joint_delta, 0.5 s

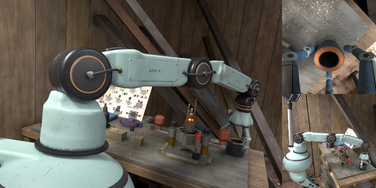R joints 48 77 22 8 75 52, 468 -526 69, 3 2 -100, -20 -98 -3, 88, tips 0 -52 147, 45 26 147, -45 26 147. Torso joints 277. Base. Camera -511 -214 422, 97 13 -18, 15 -98 9

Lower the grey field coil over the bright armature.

R500497507500494501463t500519497i478488496m521487497
